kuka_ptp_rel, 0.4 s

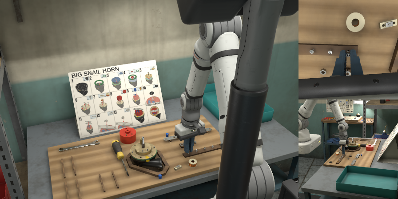R joints 8 31 126 0 23 -15, 475 -59 909, -1 0 -100, -12 99 0, 8. Torso joints 565. Base. Camera -400 420 1704, 82 -29 -50, -34 -94 -1

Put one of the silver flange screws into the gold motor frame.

PTP_REL {A1 -5.89, A2 -5.93, A3 0.37, A4 -0.12, A5 5.52, A6 0.33}
GRIP(5.5)
